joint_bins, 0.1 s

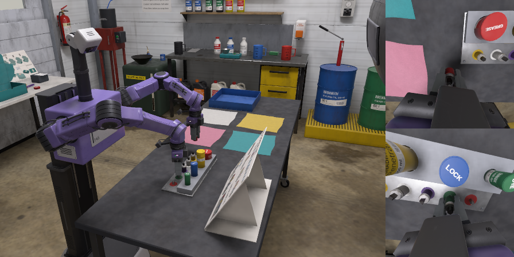R joints 118 -3 52 83 -33 -70 64, 480 54 45, 1 0 -100, 36 -93 0, 23. L joints 121 71 58 113 -51 -101 59, 457 326 96, 0 0 -100, -19 -98 0, 23. Torso joints 672. Base. Camera 1033 -1098 817, -35 85 -40, 93 37 -2

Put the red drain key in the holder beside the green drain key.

127 127 127 128 127 129 128 0 128 128 128 128 128 128 128 35 128 128 128 128
